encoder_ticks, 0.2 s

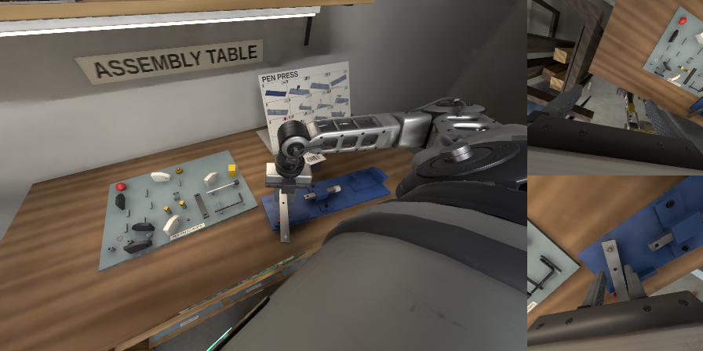R joints 38 74 -57 132 -111 85 94, 300 -281 916, 0 0 -100, -64 -77 0, 33. L joints -27 134 36 81 128 -97 17, 437 362 1250, 0 0 -100, 0 -100 0, 110. Torso joints 474. Base. Head -38 48. Camera 102 -49 1345, 53 -41 -74, -62 -79 0
2475,2891,1400,3546,780,3015,3121,33,1746,3569,2461,2967,3500,945,2240,110,474,0,0,2048,1614,2594

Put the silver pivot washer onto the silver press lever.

2495,2898,1418,3559,812,3039,3123,33,1746,3569,2461,2967,3500,945,2240,110,474,0,0,2048,1615,2594
